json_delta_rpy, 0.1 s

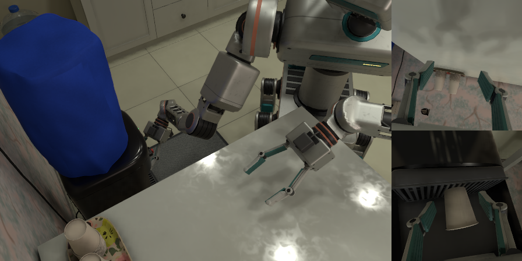R 370 -698 359, 79 -29 -53, 36 93 2, 85. L 660 -195 851, 54 -66 -53, 77 63 0, 88. Camera 1093 -228 1581, -60 -18 -78, -24 97 -4

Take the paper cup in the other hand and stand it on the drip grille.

{"right": {"position": {"x": -15.0, "y": 6.0, "z": 3.7}}}
